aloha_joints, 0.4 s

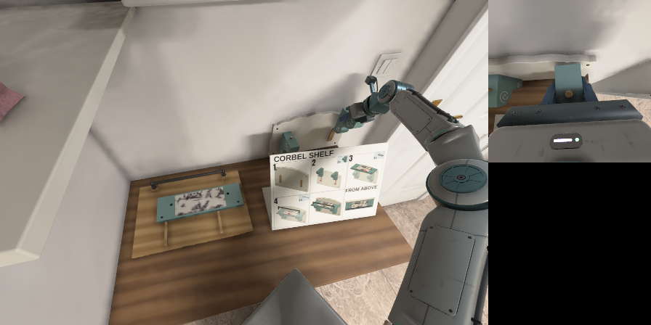R joints -11 64 51 48 -32 49 -22, 722 442 242, 26 50 -82, 89 -45 1, 40. Torso joints 534. Base. Head 50 50. Camera -27 209 761, 41 49 -77, 76 -65 0
[-0.189, 1.123, 0.882, 0.838, -0.567, 0.859, -0.390, 0.36, 0.534, 0.000, 0.000, 0.000, 0.868, 0.880]

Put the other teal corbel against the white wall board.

[-0.242, 1.174, 0.882, 0.723, -0.563, 0.895, -0.415, 0.27, 0.534, 0.000, 0.000, 0.000, 0.868, 0.880]
